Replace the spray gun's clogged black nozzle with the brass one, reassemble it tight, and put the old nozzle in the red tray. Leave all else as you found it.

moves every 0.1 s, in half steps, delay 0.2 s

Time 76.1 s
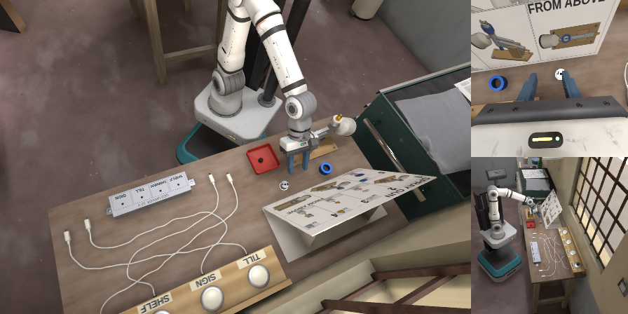C562 R579706339519585450406500465044e527617442

R490534486
hold
hold
R500498500
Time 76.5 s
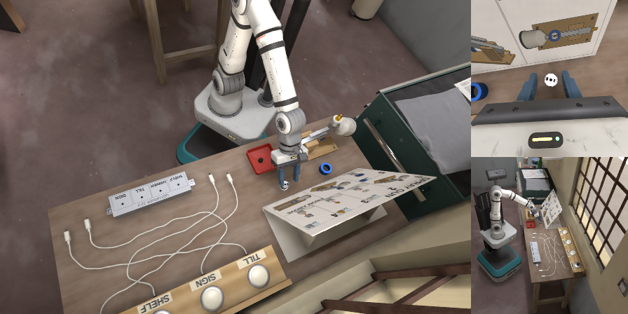C562 R576714336518585450406500466044e529618437

hold
R500504500
R500512500
R500524500
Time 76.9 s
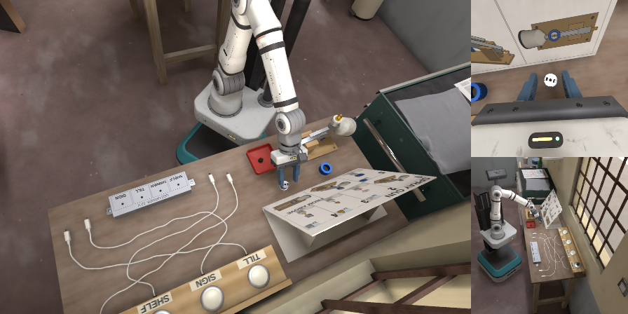C562 R576715336518585450406500466044e529618437

R500534500
R498536502
R500530502
R500518500
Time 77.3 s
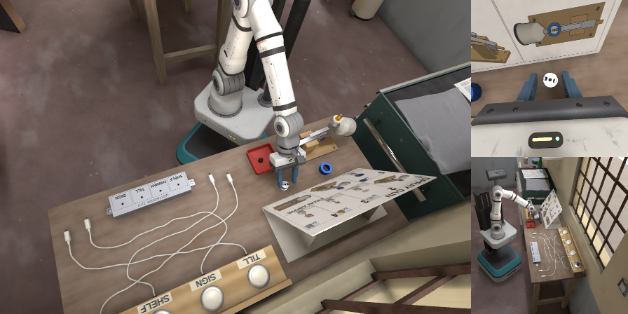C562 R576721336518585450406500466044e531618434

R500510500
hold
hold
R500500500500500500473
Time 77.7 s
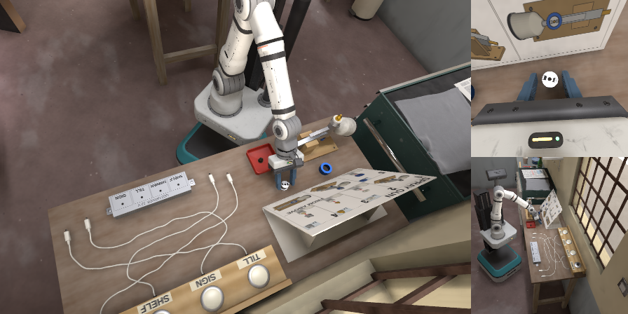C562 R576723336518585450406500466044e531618433

hold
hold
hold
hold
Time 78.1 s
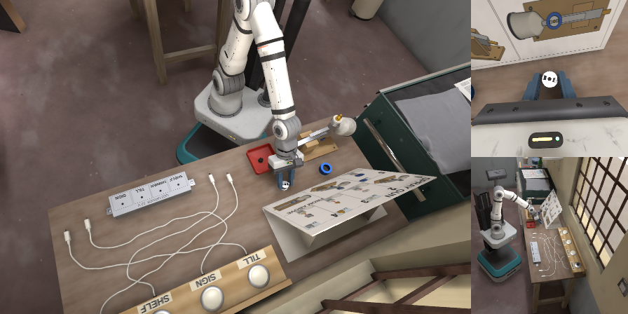C562 R576723336518585450406500466026e532618433

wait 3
R500482500
R502460504
R510432516
R523414528500498500500
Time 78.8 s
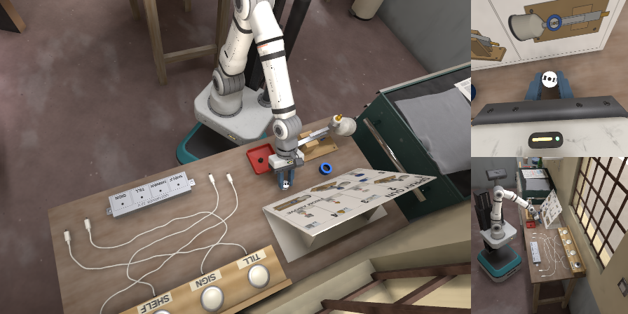C562 R576718336518585450406500466026e531618435

R535404541500496500500
R543404551500494500500
R549408557500492500500
R553410561500488500500
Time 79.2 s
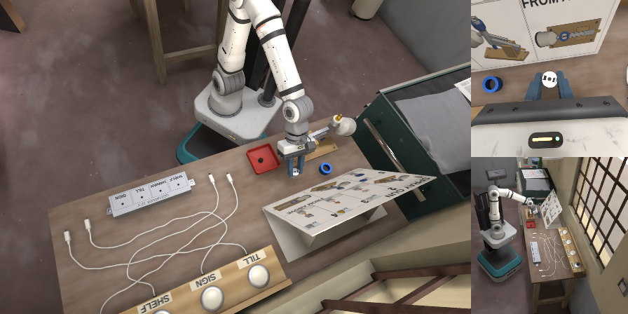C562 R582701344519585450407500464026e525617446

R555414563502482500500
R557416565502478500500
R557418565500474500500
R559418569500472500500
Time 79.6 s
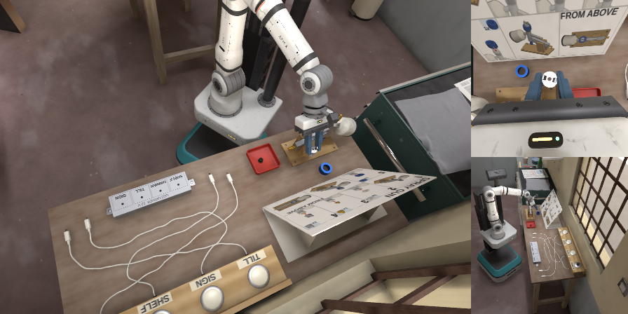C562 R593683356524585453411500454026e519617454

R561422571502472500500
R563430571502474500500
R561450567502478498500
R553476561500484498500
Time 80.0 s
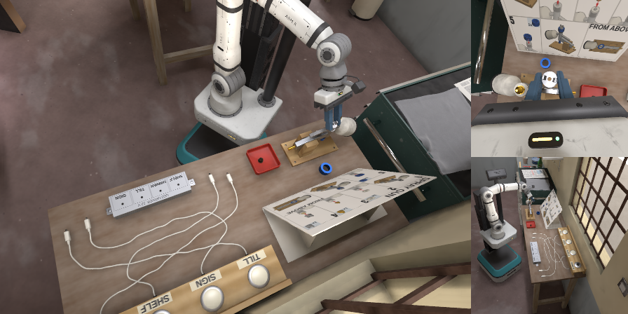C562 R606666372533585459423499437026e515618456

R539514543500490500500
R525544526500494500500
R512554510
R504544502
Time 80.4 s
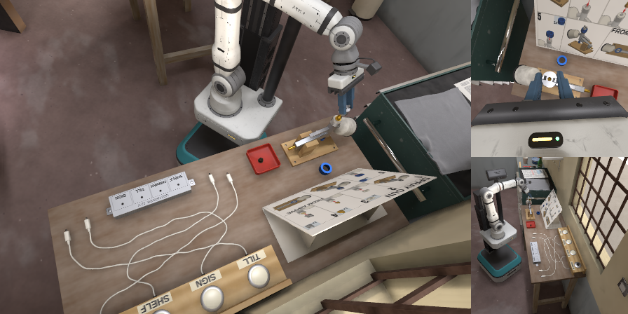C562 R613668380536585461427499432026e514618454

R500524500
hold
hold
hold
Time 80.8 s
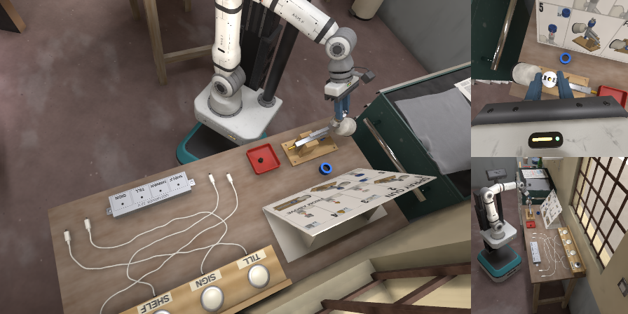C562 R613674380536585461427500432026e515617454

R500502500
hold
R500504500
R500506500
R500508500
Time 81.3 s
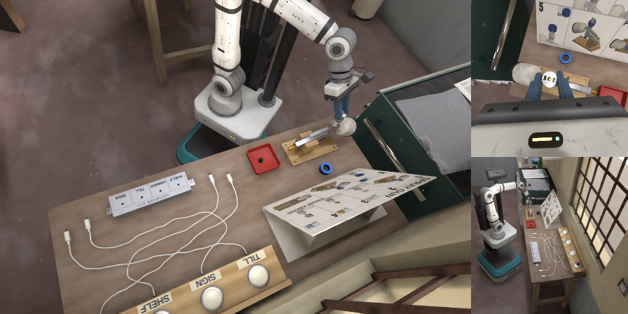C562 R613675380536585461427500432026e515617454

R500506500
R500506500
R500506500
hold
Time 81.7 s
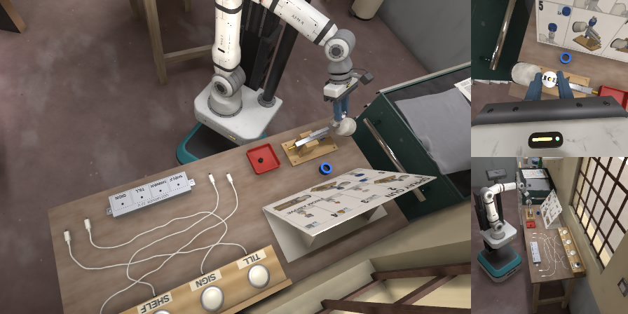C562 R613676380536585461427500432026e515617454

R500508500
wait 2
R500504500
R500498500
R498498500
hold
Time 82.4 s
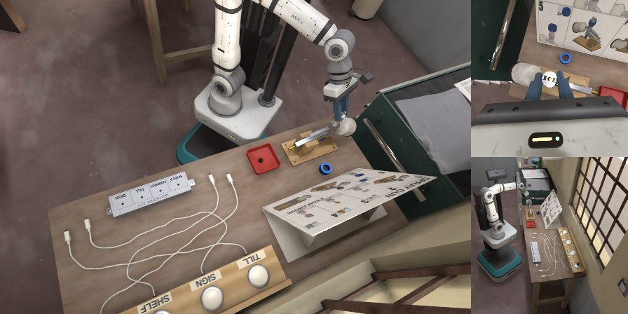C562 R613676380536585461427500432026e515618454

R498502500
hold
R500504498
R500504500
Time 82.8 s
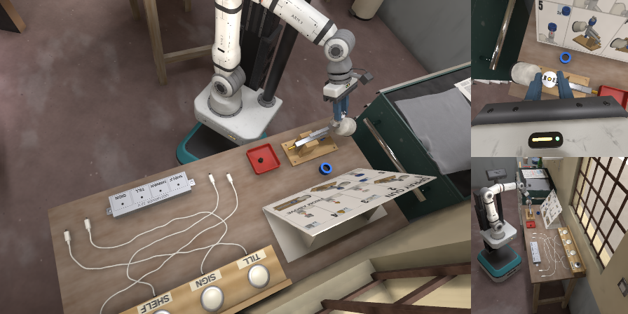C562 R613676380536585461427500432026e515618454

R500504500
R500502500
hold
hold
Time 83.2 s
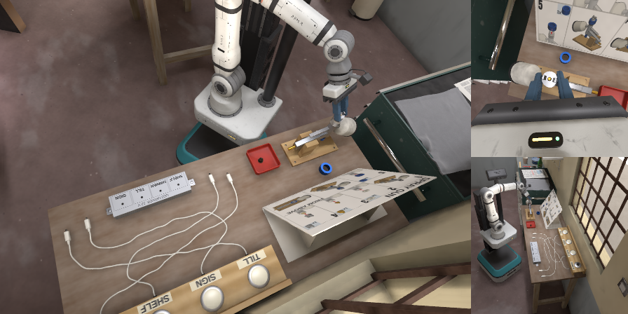C562 R613677380536585461427500432026e515617454

R500502500500500500518
hold
hold
R500500500
hold
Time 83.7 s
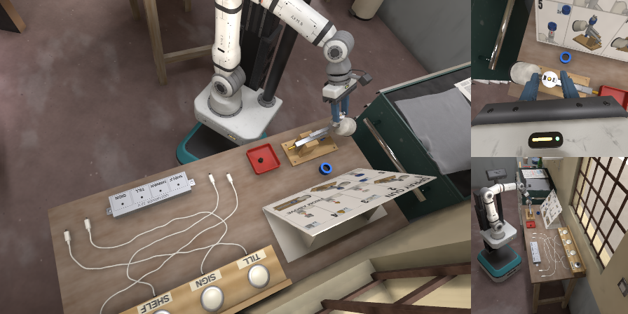C562 R613677380536585461427500432044e515617454

hold
R500492500
R500476500
R500456498
R500440496502502500500
R502444482502504502514
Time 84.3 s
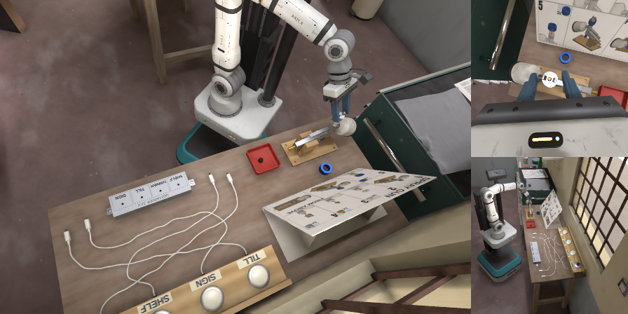C562 R613674380536585461427500432044e514618454

R505468464504506504500
R509502444508514506500
R509530432512522510500
R509546432516528512500
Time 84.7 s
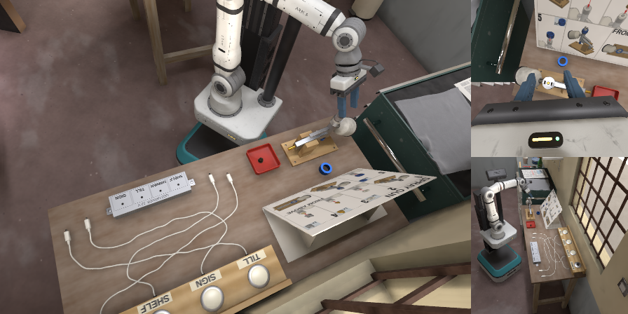C562 R614665375534586462425500434058e520617451

R507554440518530512500
R505556452518530512500
R503560464518530512500
R501562472520530510500
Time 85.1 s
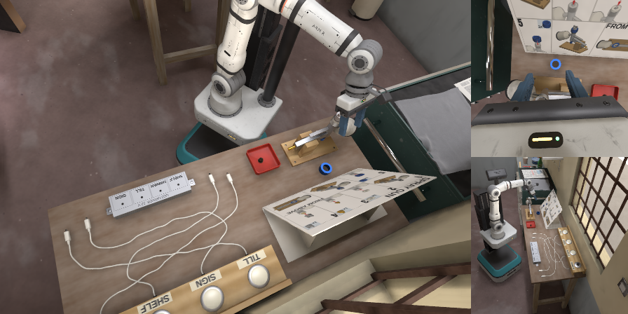C562 R616674362519593468413501450058e534618440

R500562478520530508500
R500564484520530506500
R502568488522530506500
R502574490522530504500
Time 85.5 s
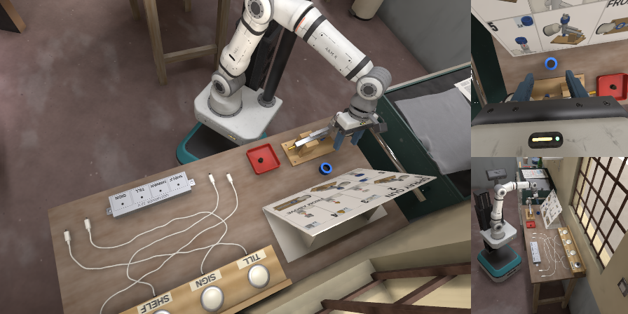C562 R616689357506598480404500472058e544620430

R500580492522530504500
R500586496520528502500
R502590496516524502500
R502578498512516500500
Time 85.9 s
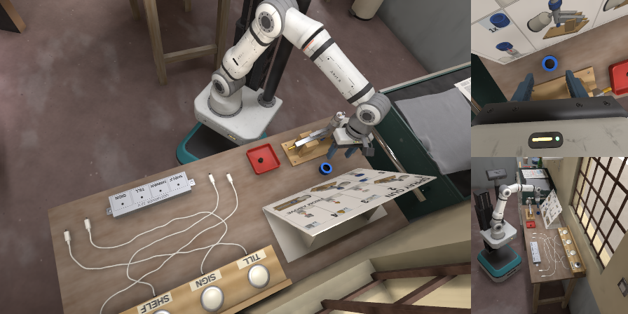C562 R616705355500600495400500493058e551624422

R500556500
R498530500
R500512500500500500500
hold
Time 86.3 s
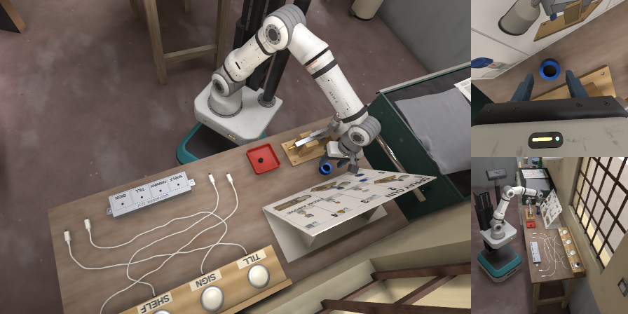C562 R616717355500600500400500500058e554627417

R500500500
hold
R500508500
R502524500
